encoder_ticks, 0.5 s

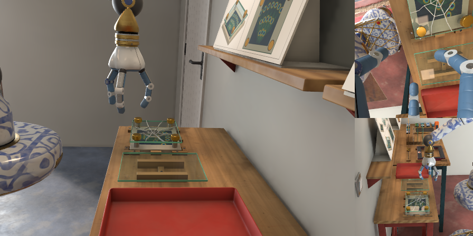R joints -1 5 5 119 -1 57 48, 410 36 151, -1 0 -100, 74 -67 0, 81, tips 0 -54 147, 40 23 147, -40 23 147. Torso joints 498. Base. Camera 462 -717 342, 11 95 -29, 99 -10 6
2035,2101,2105,3401,2042,2694,2597,81,0,-54,147,40,23,147,-40,23,147,498,0,0,2048

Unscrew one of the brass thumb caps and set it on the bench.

1951,2166,2067,3374,2043,2656,3340,46,0,-35,146,26,15,146,-26,15,146,498,0,0,2048
